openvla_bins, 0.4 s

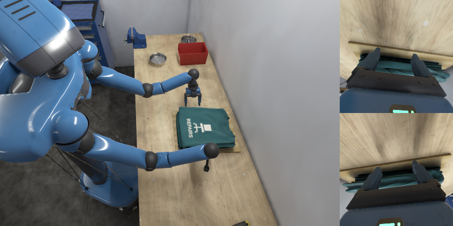R 201 241 1132, 0 27 96, -100 5 -1, 85. L 160 -63 1349, 4 82 57, 100 -7 2, 85. Base. Camera 1991, 3 -58 -81

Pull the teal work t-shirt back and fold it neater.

130 124 121 135 129 141 221 130 122 123 120 118 121 222 128 128 128
